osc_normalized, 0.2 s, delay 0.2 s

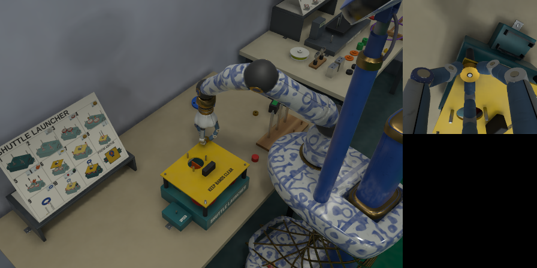R 448 228 900, -1 1 -100, -100 -6 1, 22, tips 0 -19 146, 17 10 146, -16 9 146. Base. Camera -418 936 2022, 56 -44 -70, -62 -78 0

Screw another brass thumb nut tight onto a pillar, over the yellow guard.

[-0.006, -0.003, 0.005, 0.001, 0.000, 0.080, 0.71, 0.000, -0.050, 0.019, 0.056, 0.032, 0.019, -0.057, 0.038, 0.025, 0.000, 0.000, 0.000]
